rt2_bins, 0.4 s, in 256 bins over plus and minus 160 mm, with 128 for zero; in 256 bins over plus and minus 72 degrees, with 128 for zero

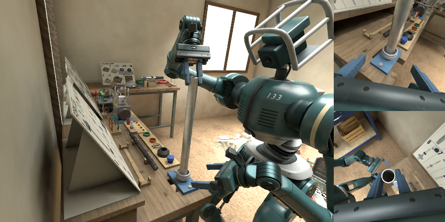R 413 -18 395, 15 55 -82, 96 -28 0, 29. L 374 54 76, 44 -76 -47, -87 -50 0, 110. Base. Camera 722 462 488, -40 -86 -33, -91 40 7

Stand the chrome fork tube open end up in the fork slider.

0 127 128 62 128 127 128 254 128 128 128 128 128 128 0 128 128 128
